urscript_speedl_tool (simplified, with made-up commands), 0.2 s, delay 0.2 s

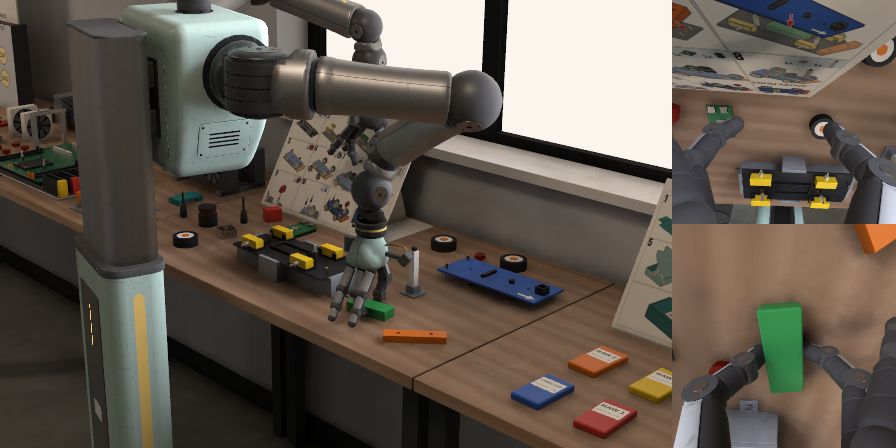R 66 824 1892, 0 100 0, -59 0 -81, 28, tips 0 -24 144, 23 93 137, 0 22 146, -23 93 137. L 75 662 2329, 1 100 0, 68 0 -73, 75, tips 0 47 144, 23 -103 129, 0 -46 146, -23 -103 129. Base. Camera 1623, 0 33 94, 100 0 0

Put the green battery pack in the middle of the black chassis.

right: speedl(in_tool([-0.031, -0.008, -0.126, 0.00, 0.00, 0.00]), a=5)
right: rq_move(229)
right: set_thumb([0.000, 0.000, 0.000])
right: set_index([0.000, -0.014, 0.007])
right: set_middle([0.000, 0.000, 0.000])
right: set_ring([0.000, -0.014, 0.007])
left: speedl(in_tool([0.000, 0.002, 0.000, 0.00, 0.00, 0.00]), a=5)
left: rq_move(101)
left: set_thumb([0.000, 0.000, 0.000])
left: set_index([0.000, 0.000, 0.000])
left: set_middle([0.000, 0.000, 0.000])
left: set_ring([0.000, 0.000, 0.000])
set_base([0.000, 0.000, 0.00])
